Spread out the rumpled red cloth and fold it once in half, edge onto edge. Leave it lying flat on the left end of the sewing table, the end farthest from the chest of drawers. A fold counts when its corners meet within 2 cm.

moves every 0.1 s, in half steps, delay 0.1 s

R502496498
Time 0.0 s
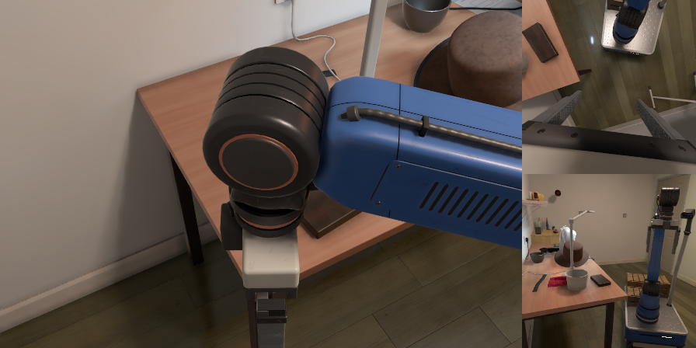C549 R500642324500600500501500400128

R502498506500504500500
R503502518500510500494
R505506538500520500500
R506508560500530500489
R509510572500536500500
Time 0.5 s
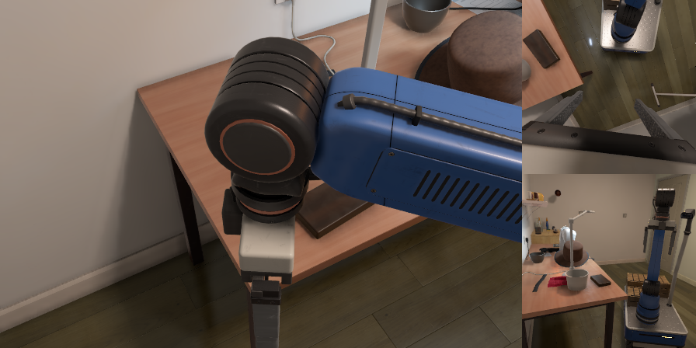C549 R501644332500600499487499401117

R509512574502538500496
R507510574502538500500
R507510576502538500495
R507512576502538500500
R509512576502538500496
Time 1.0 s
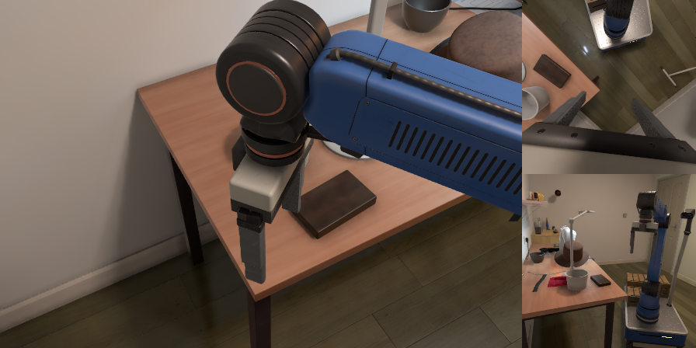C549 R502648352500600499453499412108

R509512576502538500500
R507510574502538500495
R507512574502538500500
R509512574502538500496
R509512576502538500500
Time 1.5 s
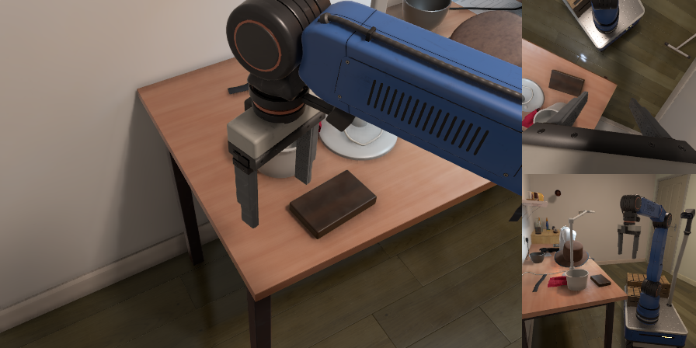C549 R504652373500600499425499434095

R507512576502538500495
R507510574502538500500
R507510574502538498496
R509512574502538498500
R507512576502538500495
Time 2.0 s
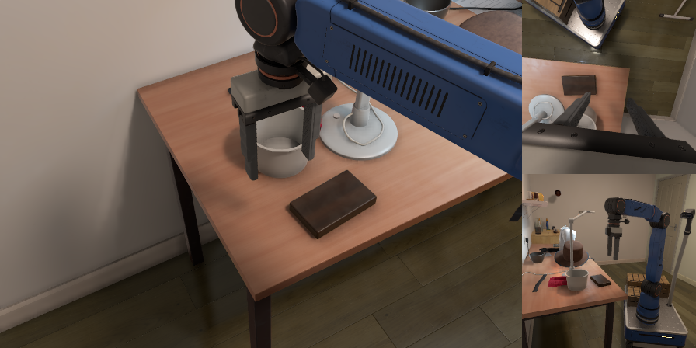C549 R505657393501600499407500464086

R507510574502536502500
R507512574502536500496
R509512574502538500500
R509512576500538500495
R507510574500538500500
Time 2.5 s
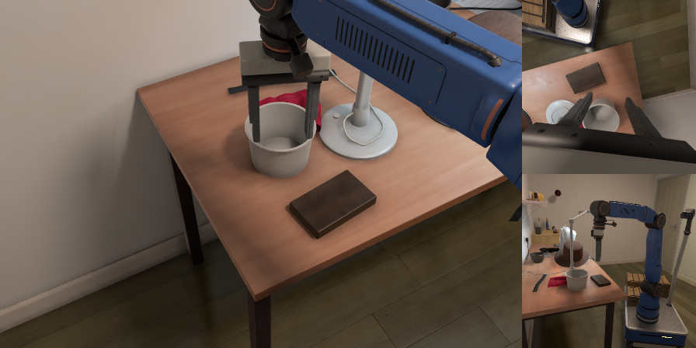C549 R507660412500600500400500495072

R507510574502538500495
R509512574502538500500
R509512576502538500496
R507512576502538500500
R507512572502538500495
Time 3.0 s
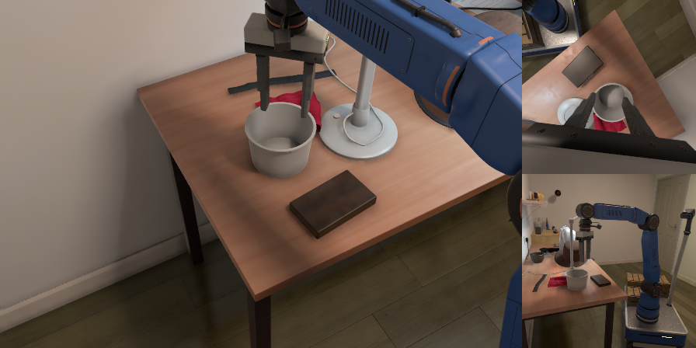C549 R508664433500600499405500531063

R507516572500538500500
R507516570500538500496
R507520572502536500500
R507522572502536500496
R507528576502536500500
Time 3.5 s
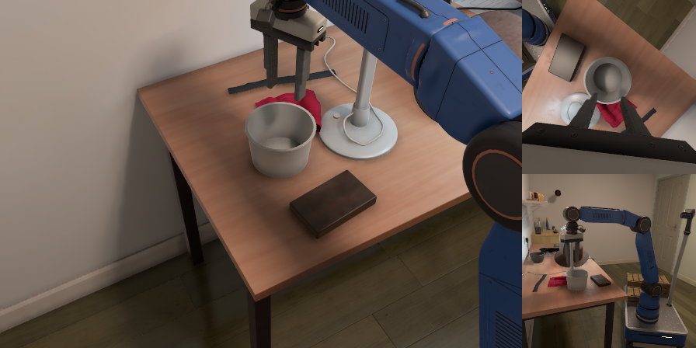C549 R510671454500600499423500564050

R505534580502538500495
R505540582500538500500
R505544582500538500495
R505546578502538500500
R507546574502538500500
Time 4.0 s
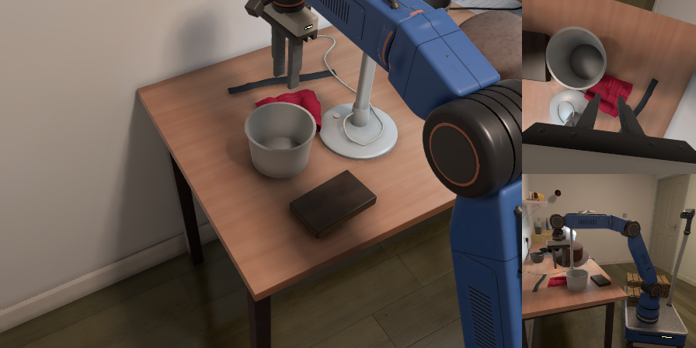C549 R511683476500600499451501587040

R504548566502532500500
R504550552502526500500
R503552534502516500500
R503558516500506500497
R502552504500500500497
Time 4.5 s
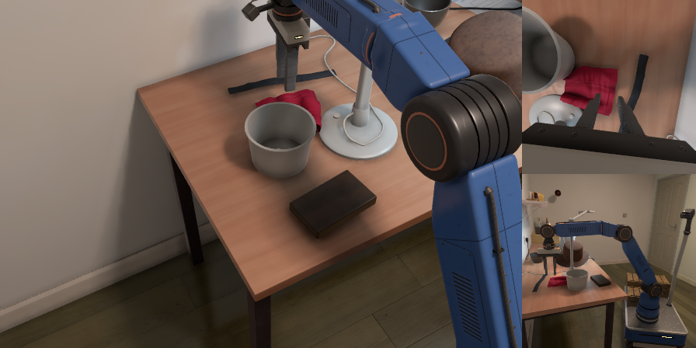C549 R511698489500600499469501595040

R502538500502500500497
R502518498502500502497
R500506498
hold
hold
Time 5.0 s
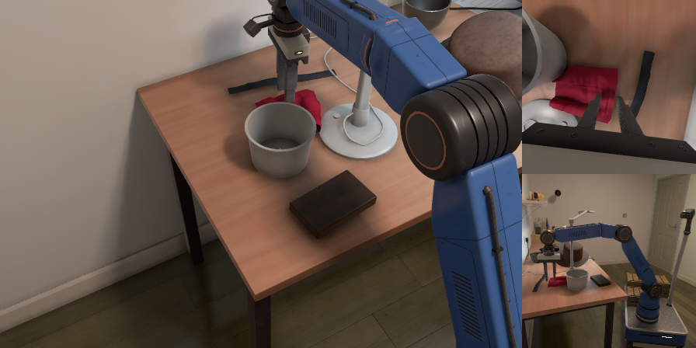C549 R511704489500600500469500595037

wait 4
R502492498
R502490496
hold
R502494498
hold
hold
R502498500
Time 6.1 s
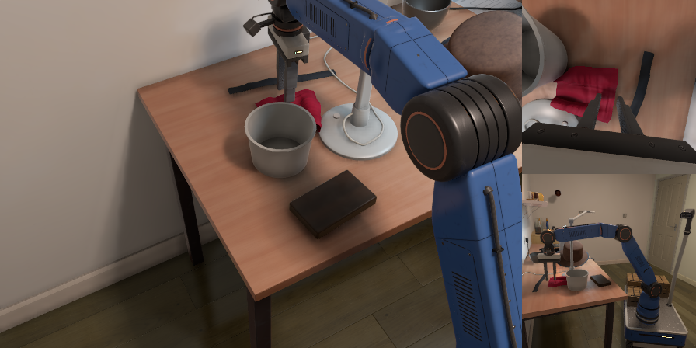C549 R511704489500600500469500595037

R502500502
R502504502500502500500
R502504502
R502504502500502500500
R502506500
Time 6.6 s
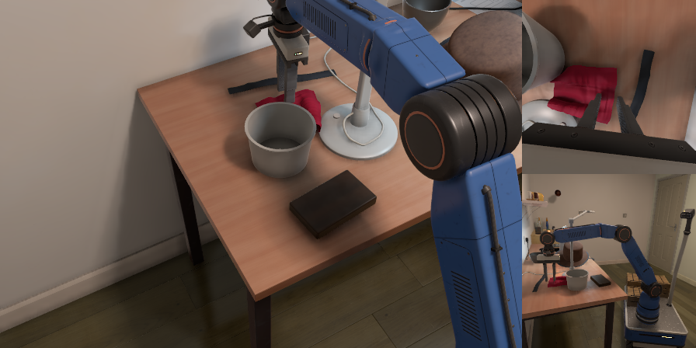C549 R511705489500600500470500595037

R500506500
R500506498
R502506498
R502506498
R502506500
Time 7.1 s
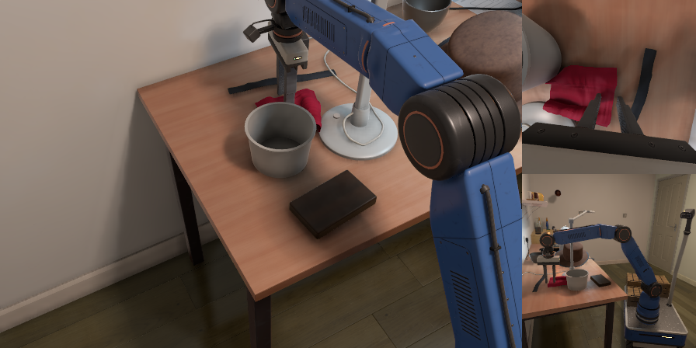C549 R511708490500600500470500595037

R502496498
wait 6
R502498498500500500463
hold
hold
hold
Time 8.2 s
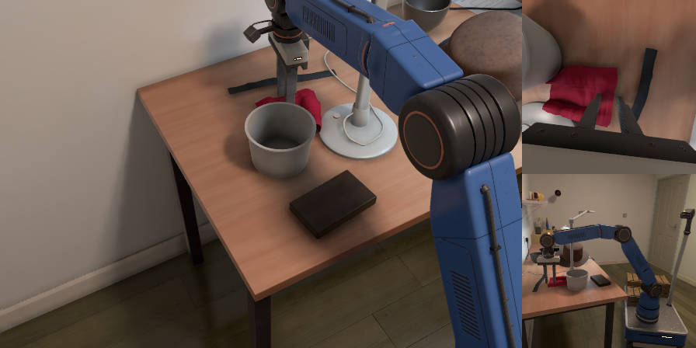C549 R511708489500600499470501595034

hold
hold
R500498498
R498490496
R496476496502498500500
R490452492502484500500
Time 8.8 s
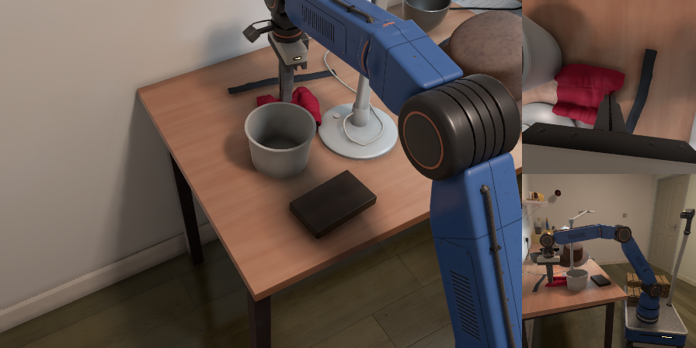C549 R511708489500600500470500595002

R484430491500470500500
R480414489500462500500
R478406489500460500500
R478400487500462500500
R478406487498462500500
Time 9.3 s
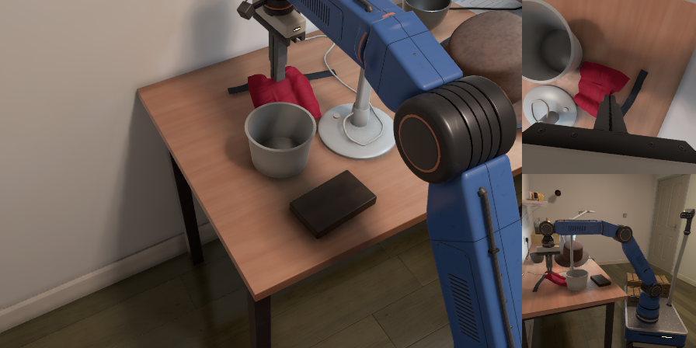C549 R506688487500600500444500583002

R482422489498462500500
R488444492500464500500
R494470496500476500500
hold
R502496498
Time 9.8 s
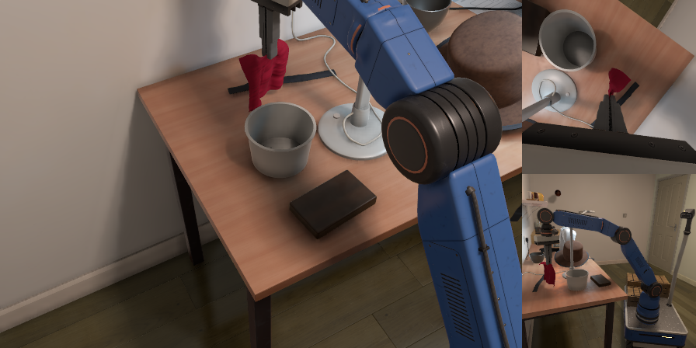C549 R502673485500600500423500564002

hold
hold
hold
hold
hold
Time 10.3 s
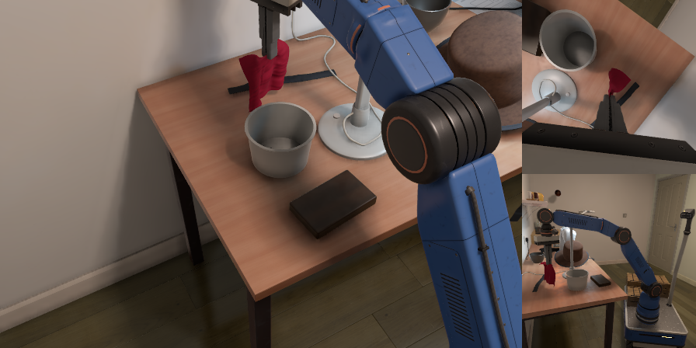C549 R502673485500600500423501564002

hold
hold
R500496496500488500500
R496496492500478500500
R490496490500468500500
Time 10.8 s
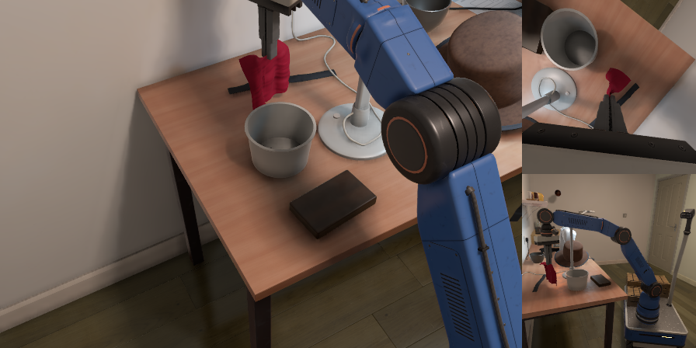C549 R501673485501600500420501559002

R488494488500464502500
R488494488500462502500
R490494488500462500500
R488496488500460500500
R488496488500460500500
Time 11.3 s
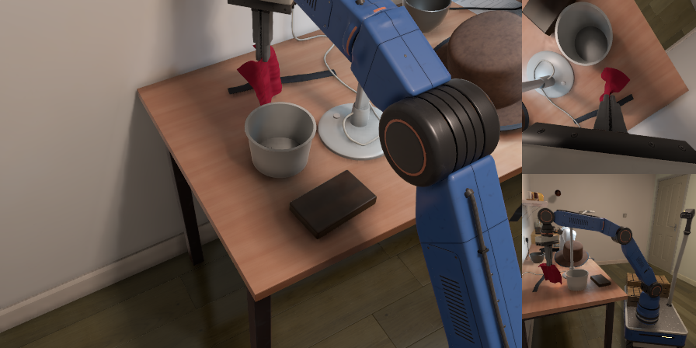C549 R497673482500600500403500526002

R490494488500462500500
R490496490500462500500
R490496490500462500500
R488496488500462500500
R488496488500462502500
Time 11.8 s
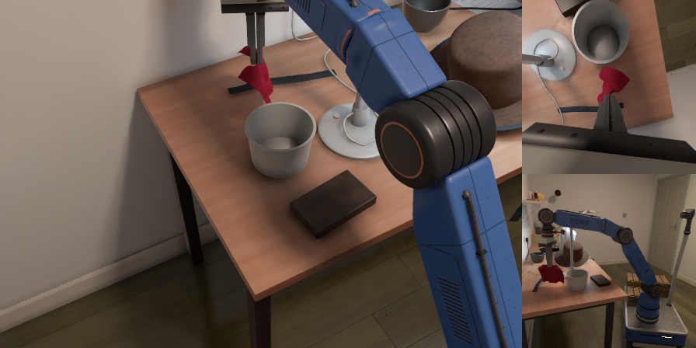C549 R494673480501600500400501490002

R488498488500460502500
R488498488500460500500
R486500489502464500500
R481504487502470500500
R473510481500478500500
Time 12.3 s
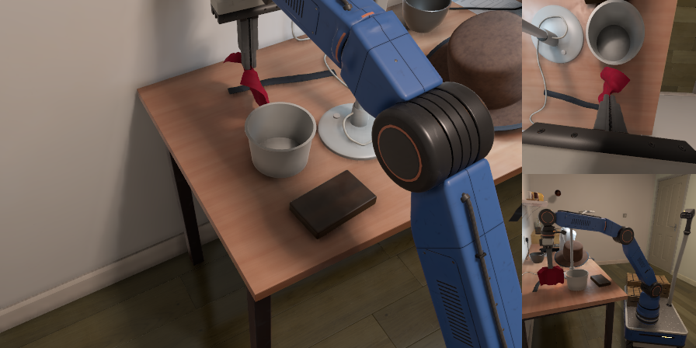C549 R490674477500600500408500460002

R455526472
R439540464
R435552462
R439558466
R445562468500498502500
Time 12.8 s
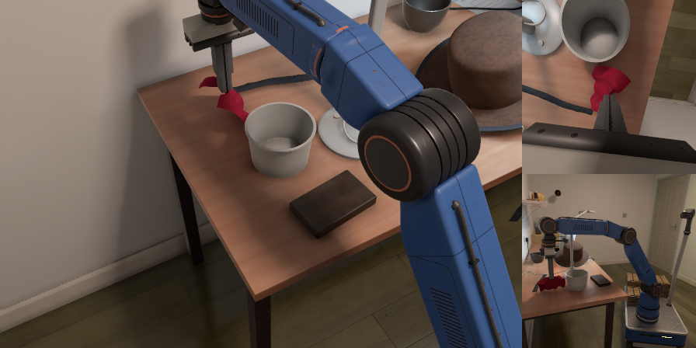C549 R475687469501600500411501454002

R449562470
R453554474
R459546477
R465540479
R469534481
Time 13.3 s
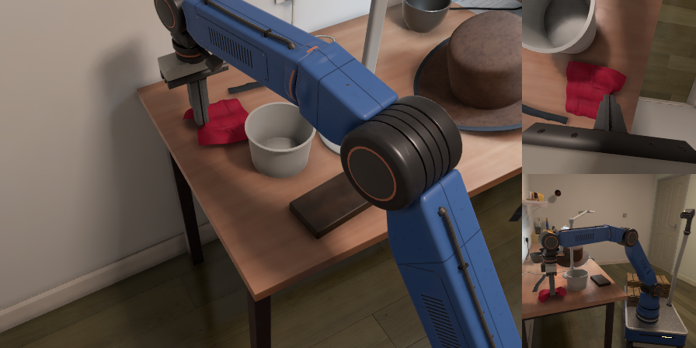C549 R462703462500600500412500453002

R475528485
R479518487500500500518
R490506492
R498496496500500500528
R502492500
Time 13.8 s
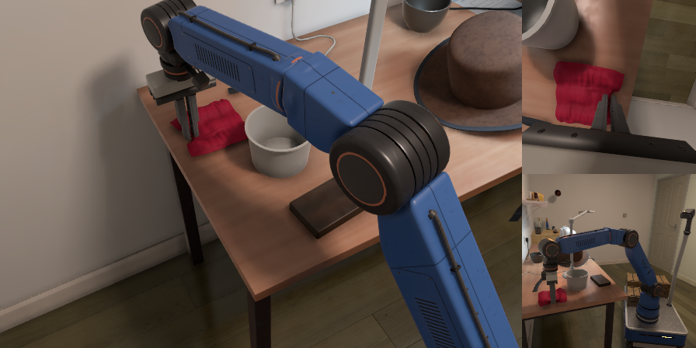C549 R458708460501600500412501453023

R502488498500500502504
R502482498
R502474498
R502474500
R502476500
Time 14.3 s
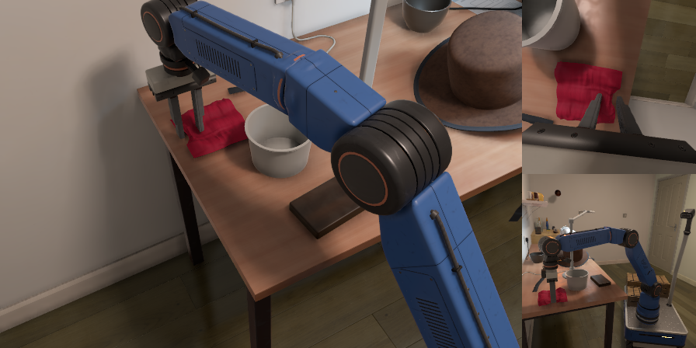C549 R458704460500600500412500453034

hold
R502492498
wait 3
R496502492500498500500
R490510488
R490516488500498500500
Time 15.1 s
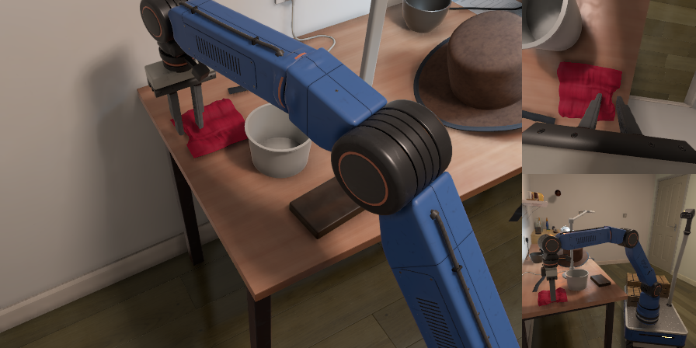C549 R457703459500600500412500453034

R494518490500498500500
R496518494
R500514496
R502506498
R504500500
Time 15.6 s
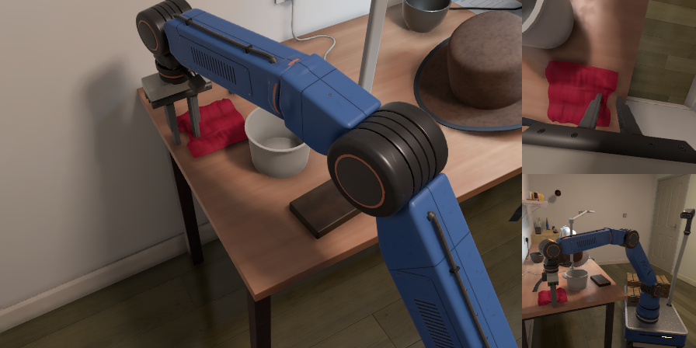C549 R456708457500600500412500452034

hold
R504500500500500500466
hold
R502500498
hold
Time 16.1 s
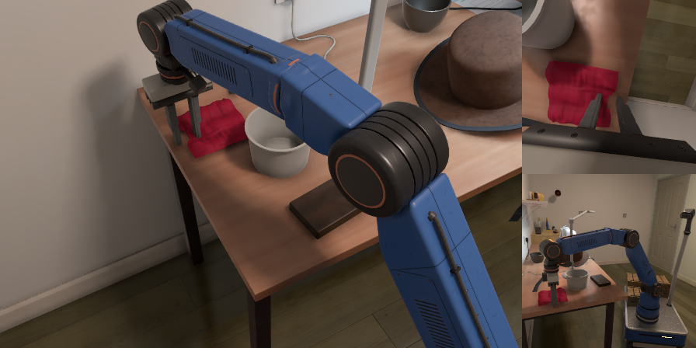C549 R456708458501600500412500452011

R500500498
hold
R502496500
R506488502
R514472505
R522452509
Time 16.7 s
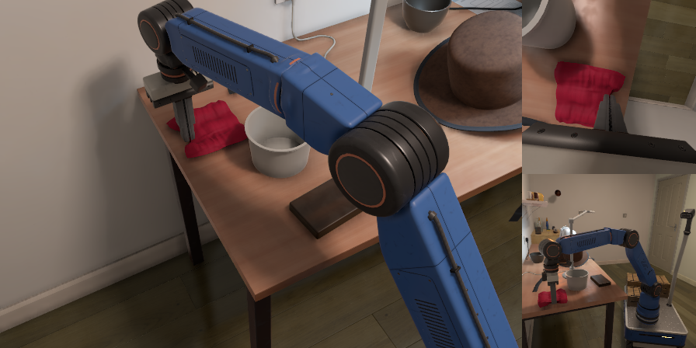C549 R457706459500600500412500452002

R530444513
R539444519
R537456517
R526468513
R516482507
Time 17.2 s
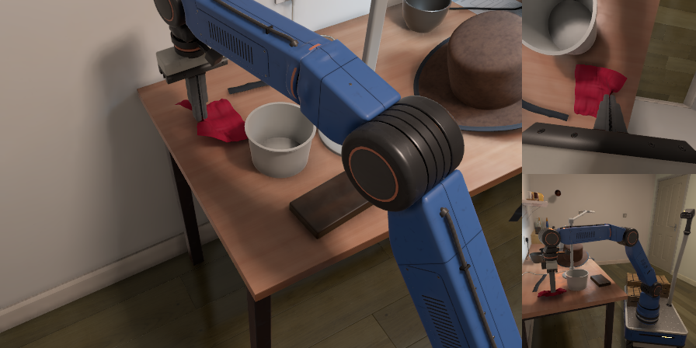C549 R465695463500600500412500452002

hold
hold
hold
R502496498
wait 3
R510496504500498500500
R522498509500496500500
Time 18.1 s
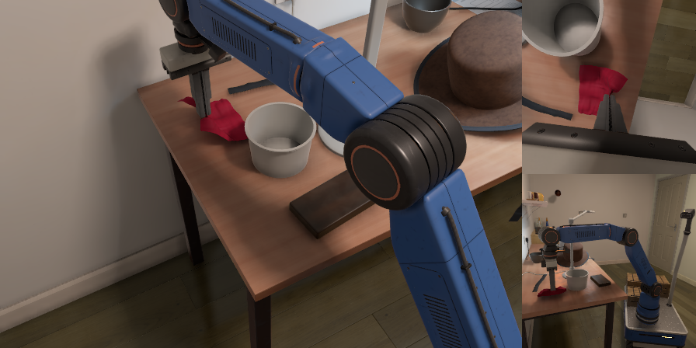C549 R466695463500600500412500452002

R541500519500492502500
R553504526500490500500
R557516530502492500500
R549528524
R535530517
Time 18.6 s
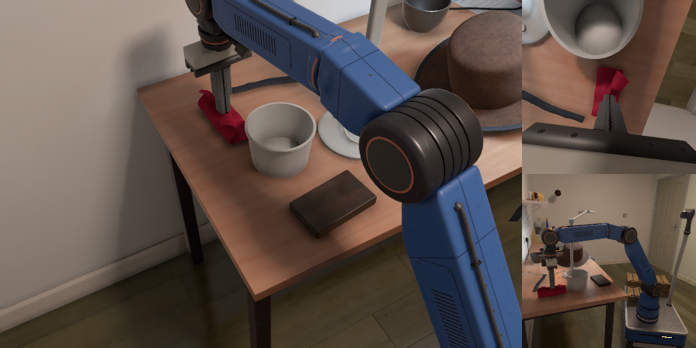C549 R479699470500600500416500446002

R520528511
R512524506
R510518504500500500516
R506506502
hold
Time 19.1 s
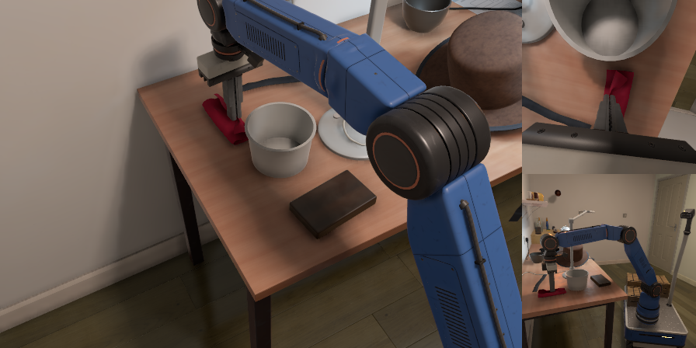C549 R482706472500600500416500446002

R502492498
R502488498
R502482498
R498474496
R486468489500502500500
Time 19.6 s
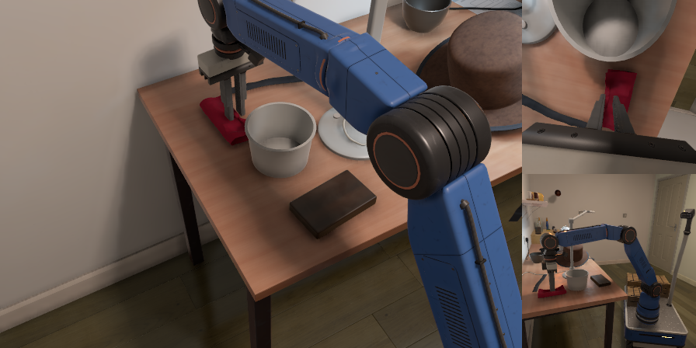C549 R482704472500600500416500446018

R473466483
R473474483500504500500
R479484487
R490492490
hold
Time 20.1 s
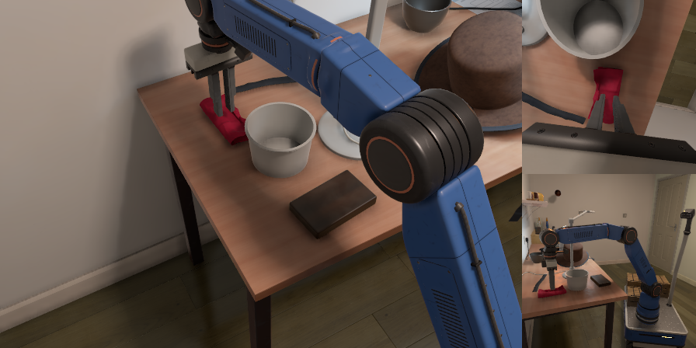C549 R476699469500600500415500448018

hold
R508500502500500500493
R516508505500500500482
R524518511
R526524513
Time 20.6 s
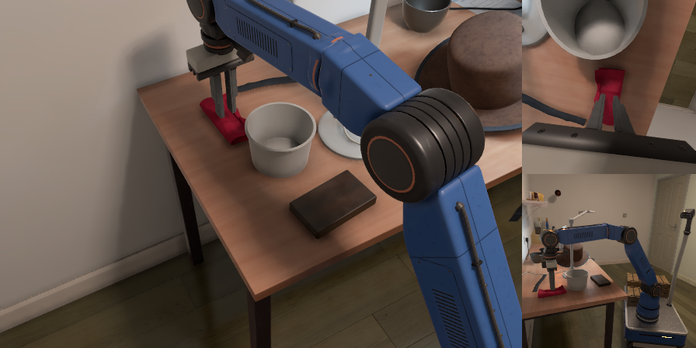C549 R478701470500600500415500448004

R518524509
R510522502
R504518500
R502514500500500500512
R506508502
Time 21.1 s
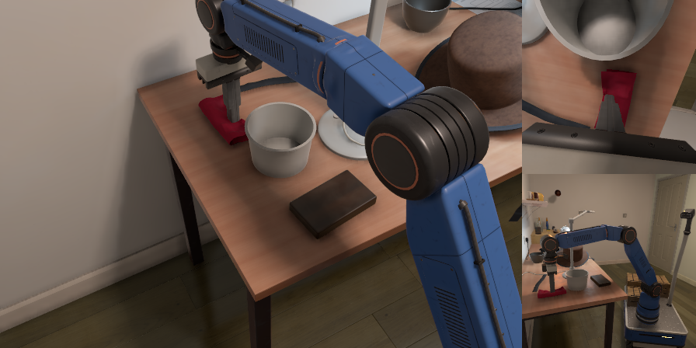C549 R481708472500600500415500448000

R512500504500500500524
R514498505
R512498506500500500512
R514498507
R512496506
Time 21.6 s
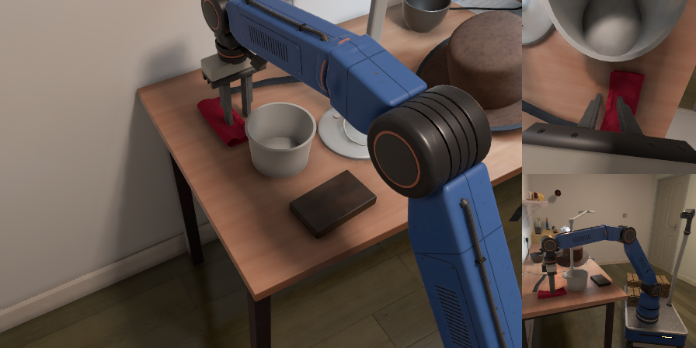C549 R484708474500600500415500448036

R508486504
R502472498502500500488
R486456489
R471450479500500500482
R467462479
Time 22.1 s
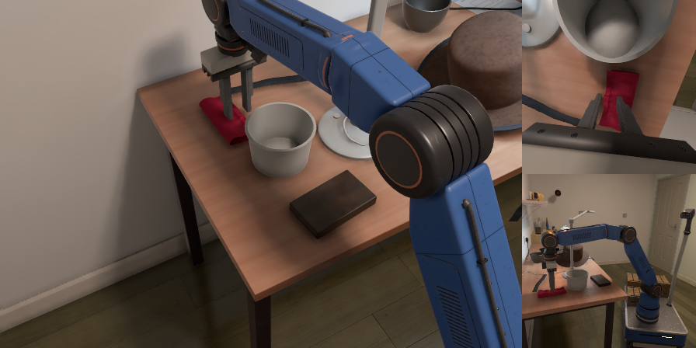C549 R482701472500600500415500448018

R475476483
R488486490
hold
hold
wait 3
R500494496
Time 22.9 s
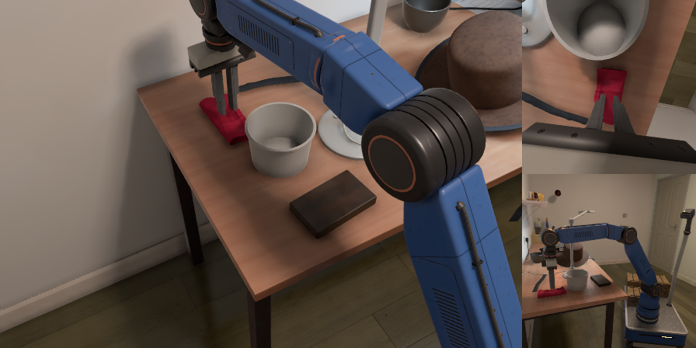C549 R478699470500600500415500448018

hold
hold
hold
R498496498500486500514
R494496496500472500536
R488496492500466500500
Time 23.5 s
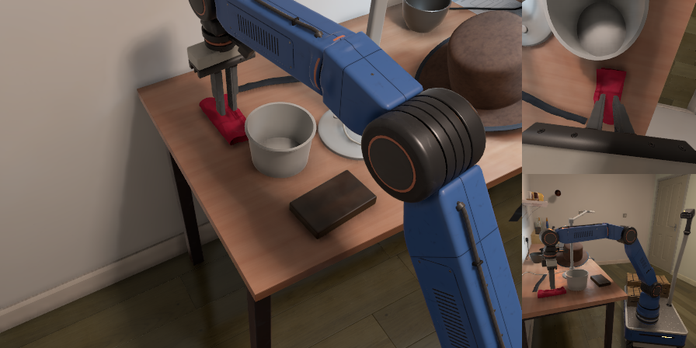C549 R478698470500600500417500445018

R484494491500462502540
R486496491500460502531
R490496492502458500538
R496496494502440500500
R500496496500418500510
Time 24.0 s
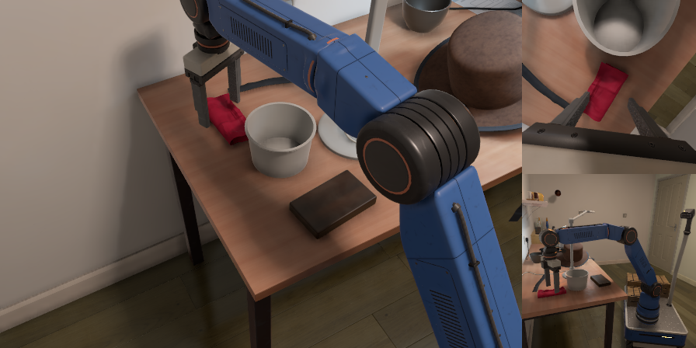C549 R474699468500600500446500416096

R502496498500406500500
R502496498500404500500
R502494498500410500500
R502496500500418500500
R500502498500436500500
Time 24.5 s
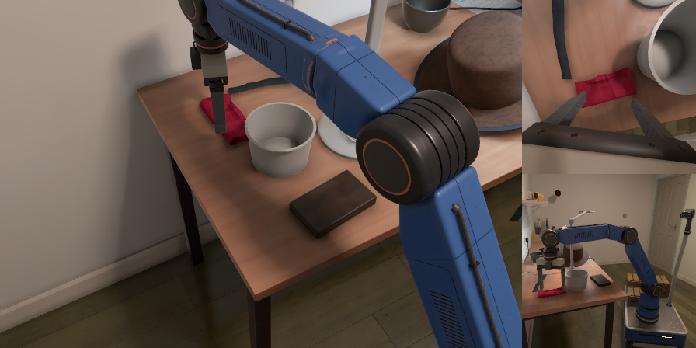C549 R474699468500600500526500404106

R500508498500456502500
R498514496500478502500
R498516496500492500500
R494516494
R492514492
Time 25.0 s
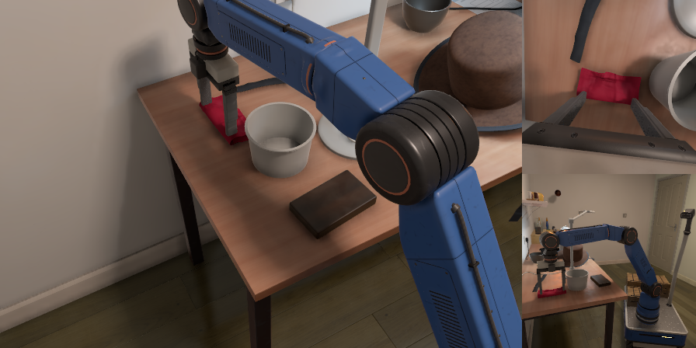C549 R473703467500600500553500415106

R492510492
R492508492
R494508494
R498508496
R500506498
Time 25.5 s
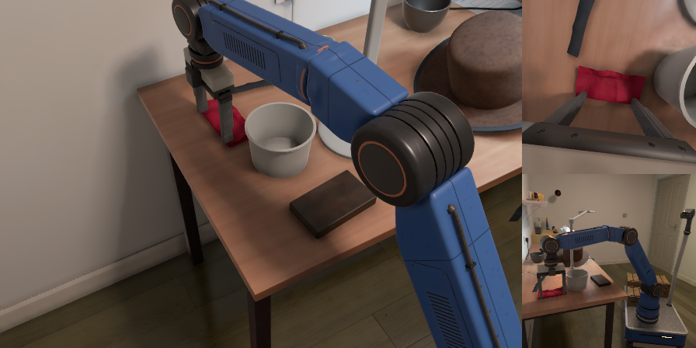C549 R471707466500600500552500415106

R502504498
R502502498
hold
R502494500
R502488500
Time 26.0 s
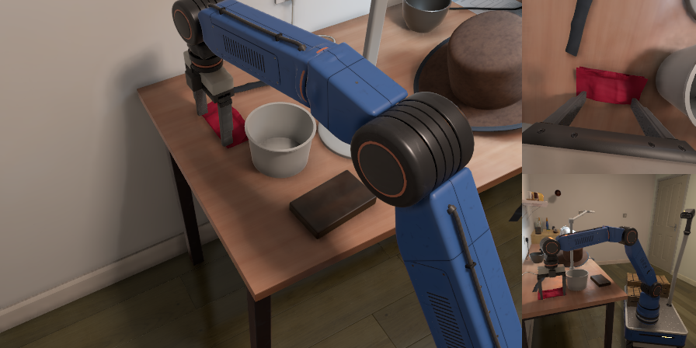C549 R470708466500600500552500415106

R504476500
R506466500
R506460502
R508460502
R508466502
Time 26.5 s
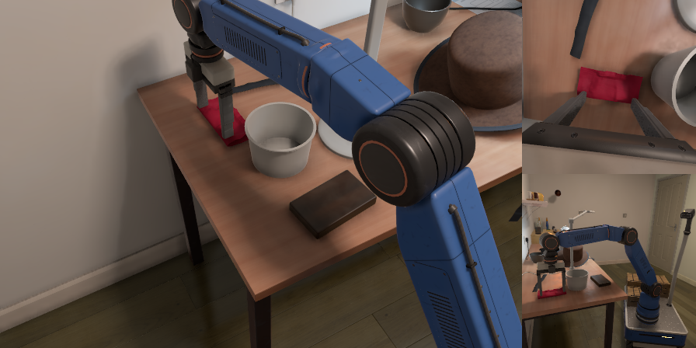C549 R471701466500600500552500415106

R506476500
R504486500
hold
hold
hold
R496498496500500500460
